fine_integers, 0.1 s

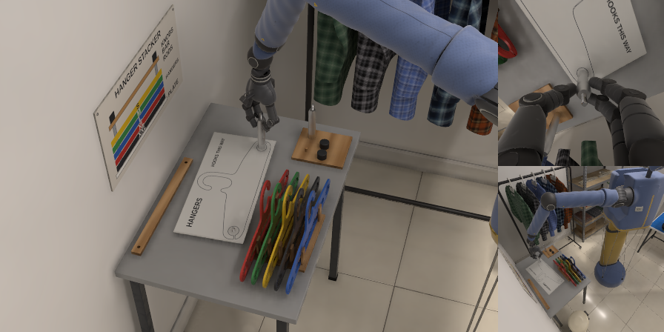R 34 -1065 897, -1 0 -100, 0 -100 0, 16, tips 0 -18 177, 15 23 179, -15 17 178. Base. Camera 1211 302 2504, -45 -55 -71, -75 66 -3
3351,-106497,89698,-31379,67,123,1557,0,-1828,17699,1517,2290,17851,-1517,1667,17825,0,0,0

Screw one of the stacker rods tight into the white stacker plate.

3353,-106560,89634,-31331,2263,18,30,0,-1528,17599,1517,1990,17751,-1517,1467,17725,-2,-2,-3
